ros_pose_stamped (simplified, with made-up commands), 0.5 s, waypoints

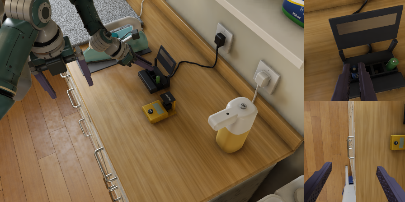R 288 43 283, 1 12 -99, 78 62 9, 80. L 365 393 50, 55 42 -72, 61 -79 0, 12. Camera 614 -315 774, -20 59 -78, 95 30 -2
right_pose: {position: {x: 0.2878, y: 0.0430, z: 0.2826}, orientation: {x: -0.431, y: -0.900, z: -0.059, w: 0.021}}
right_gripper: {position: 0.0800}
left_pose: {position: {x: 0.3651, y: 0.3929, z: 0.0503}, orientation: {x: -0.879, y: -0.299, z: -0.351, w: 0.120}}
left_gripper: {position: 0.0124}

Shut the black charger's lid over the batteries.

left_pose: {position: {x: 0.3650, y: 0.3929, z: 0.0504}, orientation: {x: -0.879, y: -0.299, z: -0.351, w: 0.120}}
left_gripper: {position: 0.0284}
